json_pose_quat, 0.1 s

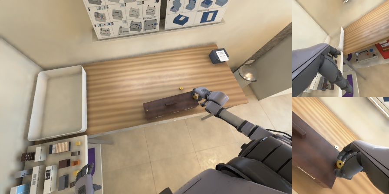R 310 -525 894, -1 -1 -100, 98 -17 -1, 34, tips 15 22 125, 23 71 126, 5 72 125, -11 40 66, -27 37 59. L 224 271 1000, 12 0 -99, -99 0 -12, 96, tips 15 12 123, 26 -105 124, 5 -106 125, -16 -106 122, -40 -102 103. Base. Head -31 68. Camera 209 -30 1731, 33 -20 -92, -52 -85 0
{"right": {"position": [0.310, -0.525, 0.894], "rotation": [0.000, 0.766, 0.643, -0.004], "gripper": 0.034, "thumb": [0.015, 0.022, 0.125], "index": [0.023, 0.071, 0.126], "middle": [0.005, 0.072, 0.125], "ring": [-0.011, 0.040, 0.066], "little": [-0.027, 0.037, 0.059]}, "left": {"position": [0.224, 0.271, 1.000], "rotation": [0.044, -0.705, 0.707, -0.044], "gripper": 0.096, "thumb": [0.015, 0.012, 0.123], "index": [0.026, -0.105, 0.124], "middle": [0.005, -0.106, 0.125], "ring": [-0.016, -0.106, 0.122], "little": [-0.040, -0.102, 0.103]}, "base": [0.000, 0.000, 0.000], "head": [-0.548, 1.179]}

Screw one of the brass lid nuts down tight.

{"right": {"position": [0.310, -0.526, 0.895], "rotation": [-0.001, 0.666, 0.746, 0.000], "thumb": [0.015, 0.022, 0.124], "middle": [0.005, 0.071, 0.125]}, "left": {"rotation": [0.044, -0.705, 0.706, -0.044]}, "head": [-0.545, 1.179]}
